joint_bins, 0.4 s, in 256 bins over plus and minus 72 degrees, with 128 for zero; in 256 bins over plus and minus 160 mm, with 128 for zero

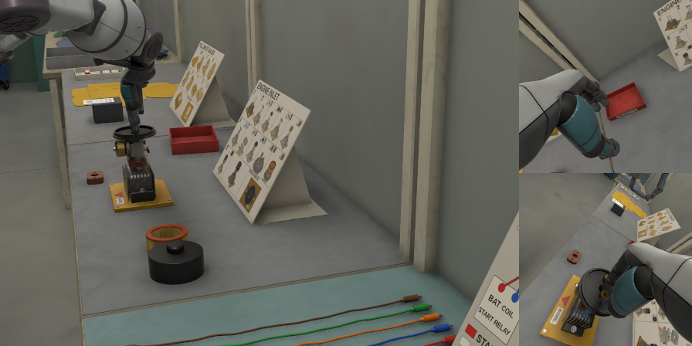R joints 162 49 -132 119 -45 41 137, 592 -108 205, -2 -1 -100, 9 100 -1, 4, tips 21 41 154, 23 77 156, 8 54 93. L joints 93 74 -33 127 74 -93 44, 607 359 315, 0 0 -100, -100 0 0, 70, tips 21 -13 153, 34 -103 155, 9 -103 154. Torso joints 385. Base. Camera 381 -1828 628, 28 91 -31, 95 -31 -3

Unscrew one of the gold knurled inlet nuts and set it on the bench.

134 127 121 132 122 119 144 0 130 140 124 130 116 124 128 127 125 128 128 128 128 128 128 128 151 128 128 128 128 128 128 128 128 128 128 128 128 128
